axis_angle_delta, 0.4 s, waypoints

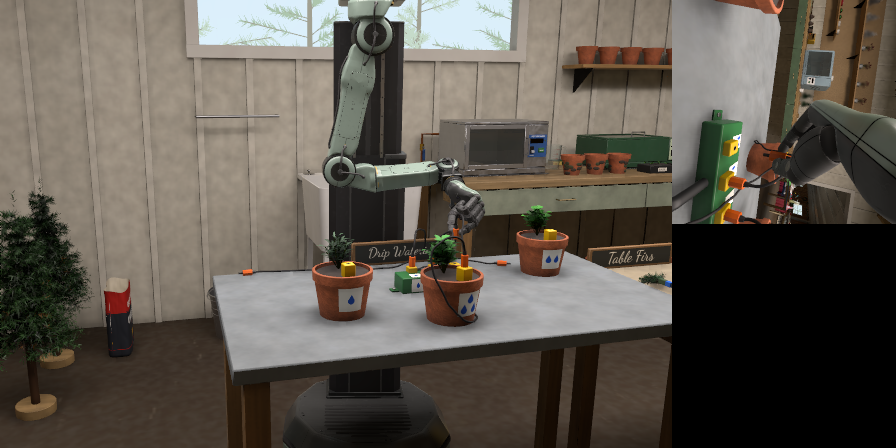R 286 235 158, 67 -48 -56, 62 78 8, 3, tips 20 40 148, 21 71 150, 8 54 76, -13 52 67. Base. Camera 1984 -127 543, -98 1 -21, 1 100 0

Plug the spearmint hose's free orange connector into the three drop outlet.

position: -0.8 0.2 -4.5; rotation: -0.63 -0.74 0.23 1.0; gripper: 0.0; thumb: 0.2 1.6 -0.4; index: 0.3 -1.5 -0.5; middle: 0.0 0.0 0.0; ring: 0.0 0.0 0.0
base: 0.0 0.0 0.0
